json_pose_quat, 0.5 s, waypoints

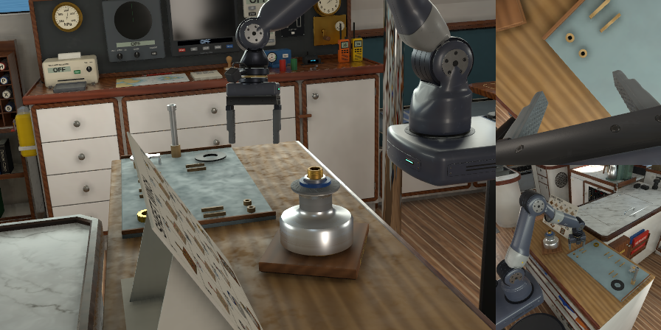R 531 61 1011, 8 19 -98, 91 -40 -1, 88. Base. Camera 770 1362 1368, -16 -94 -30, -98 19 -6
{"arm": {"position": [0.531, 0.061, 1.011], "rotation": [0.057, -0.834, -0.543, -0.083], "gripper": 0.088}, "base": [0.000, 0.000, 0.000]}

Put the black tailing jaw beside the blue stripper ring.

{"arm": {"position": [0.558, -0.084, 0.988], "rotation": [0.021, -0.905, -0.422, -0.047], "gripper": 0.097}}
